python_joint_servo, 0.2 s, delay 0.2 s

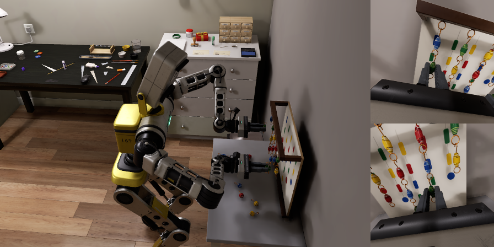R joints 80 30 -112 113 -20 -89 -69, 544 -91 178, 100 0 0, 0 -100 0, 14. L joints 102 32 -125 122 -7 -88 -60, 543 117 240, 100 0 -1, 0 -100 0, 14. Torso joints 309. Base. Camera 333 -1134 1205, -10 79 -61, 99 11 -3
right.servo_j([1.390, 0.527, -1.956, 1.977, -0.358, -1.551, -1.209])
right.gripper.move(0.014)
left.servo_j([1.784, 0.555, -2.186, 2.123, -0.121, -1.539, -1.048])
left.gripper.move(0.014)
torso.move(0.309)
base.move(0.000, 0.000, 0.000)

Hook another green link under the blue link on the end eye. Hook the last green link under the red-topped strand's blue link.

right.servo_j([1.393, 0.524, -1.949, 1.944, -0.351, -1.519, -1.204])
right.gripper.move(0.010)
left.servo_j([1.783, 0.551, -2.181, 2.089, -0.117, -1.509, -1.047])
left.gripper.move(0.010)
